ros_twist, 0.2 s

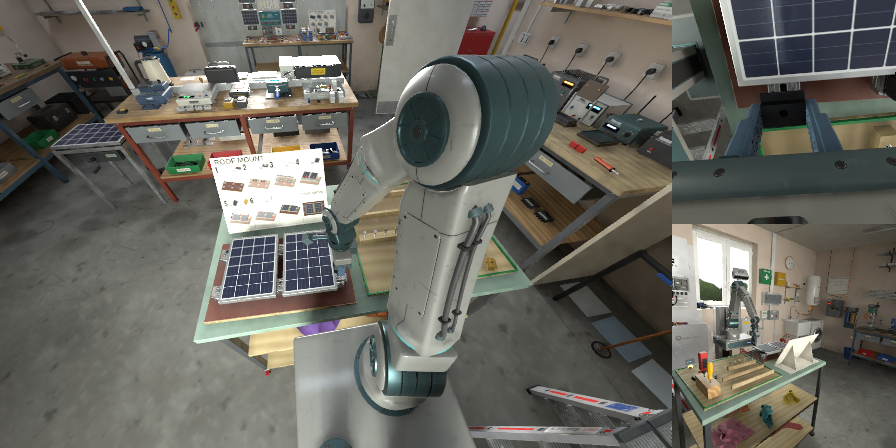R 348 65 126, -1 -1 -100, 100 -3 -1, 39. Base. Camera 0 137 737, 64 -11 -76, -17 -99 0

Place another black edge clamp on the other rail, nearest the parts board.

twist: {linear: {x: -0.001, y: 0.000, z: -0.020}, angular: {x: 0.00, y: 0.00, z: 0.00}}
gripper: {position: 0.029}
cmd_vel: {linear: {x: 0.000, y: 0.000}, angular: {z: 0.00}}
